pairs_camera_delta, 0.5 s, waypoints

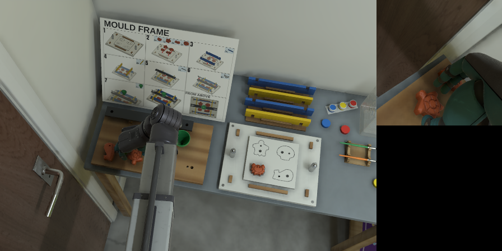R -168 89 1366, 0 40 91, -99 11 -5, 46, tips 15 17 122, 24 79 123, 6 76 123, -8 31 78, -18 32 70. Base. Camera 1318, -1 -40 -92

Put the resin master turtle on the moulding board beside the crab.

position x=+0 y=+9 z=+18 rotation rx=+0.1 ry=-0.4 rz=+0.2 grip=-22 thumb thumb_x=+0 thumb_y=+6 thumb_z=+0 index index_x=+0 index_y=-10 index_z=+0 middle middle_x=+1 middle_y=-4 middle_z=+0 ring ring_x=-1 ring_y=+0 ring_z=+0 little little_x=+1 little_y=+0 little_z=+0 | base forward=+0 left=+0 turn_left=+0.0
